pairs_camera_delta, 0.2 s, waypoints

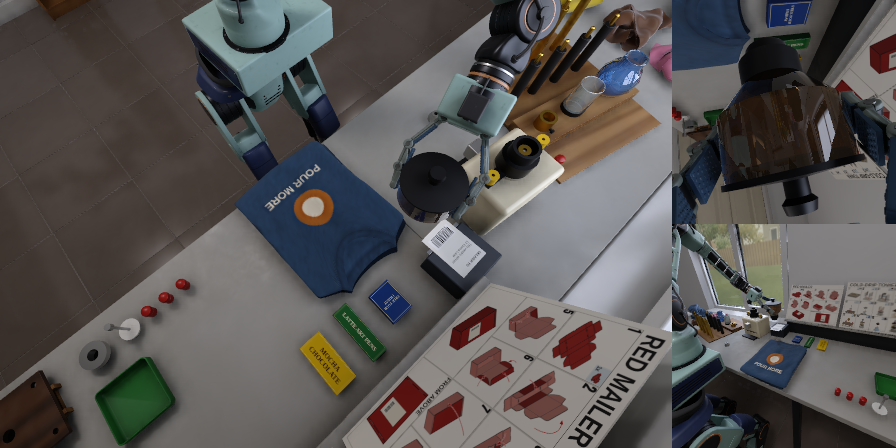R 154 -49 553, -39 86 34, 85 47 -23, 102. Base. Camera 759, -4 -36 -93

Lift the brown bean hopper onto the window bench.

position x=-43 y=+27 z=+9 rotation rx=+0.2 ry=+1.8 rz=+4.7 grip=-9 | base forward=+0 left=+0 turn_left=+0.0
